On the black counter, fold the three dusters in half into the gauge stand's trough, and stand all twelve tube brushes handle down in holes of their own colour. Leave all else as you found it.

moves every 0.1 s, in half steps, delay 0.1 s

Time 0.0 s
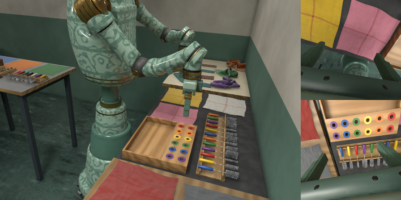C525 R543605451500600500522500598110e494578497 L552605563501600500478500402110e530563631

hold
R500504504500496500500 L498504500500504500500
R501512510500490500494e490508503 L498510502500512500494
R499524520500482500500e480514503 L498518502500522500500
R500534530500474500491e470522500 L498526502500530500489
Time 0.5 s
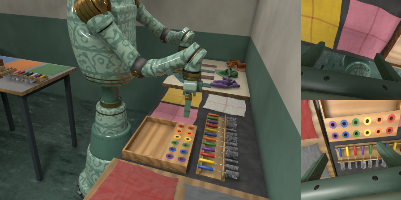C525 R543607452500600500517500599104e493579497 L552607563500600500472500404104e529564631

R500538534500470500500e461530490 L496532504500534500500
R500540538500468500496e461528490 L496534502500534500496
R500540540502468500500e464524492 L496534502500534500500
R498540540502470500495e466520494 L496532502500534500495
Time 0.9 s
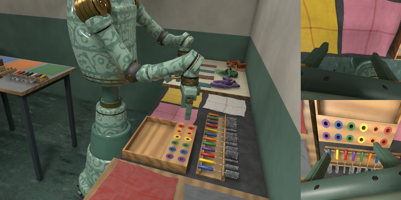C525 R543615460500600499495501600095e486584496 L552614563500600500450500414095e526569631

R496538540500470500500e463520490 L498532504500534500500
R496538544500470500496e466518492 L498534502500536500496
R496538544502470500500e470516496 L496534502500536500500
R496538546502470500496e474512501 L498534502500534500496
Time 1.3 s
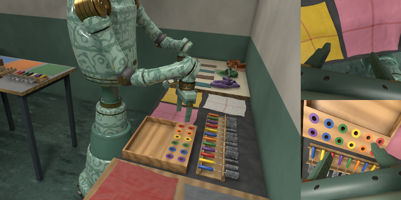C525 R543623469499600499472501596086e479588494 L551621564500600500429500430086e522572630

R498536546502470498500e476510501 L498534502500534500500
R496536546500470498495e476510501 L498534502500536500495
R495536548500470500500e478510499 L498536500500536500500
R495536550500470500495e482508499 L500536500500534498495
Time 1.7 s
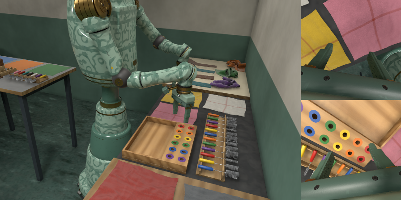C525 R542632479500600499451500587077e473591494 L551629564499600500413500451077e519575630

R495536550502470500500e482506509 L500536500498534498500
R495534552502472500495e484504505 L498536500498536500495
R493534556500472500500e486504503 L498536500500536500500
R491534557500470500495e486504505 L500536500500534500495
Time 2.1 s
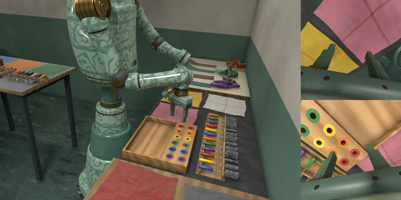C525 R541639490500600500434500575067e470592495 L551637564500600500403500475067e517577629

R491534559502470498500e488504505 L500536500500534500500
R491534561502472498495e490504503 L500536502500534500495
R489534563500472500500e494502500 L498538500500534500500
R487532565500470500495e496500502 L498538500498536500495
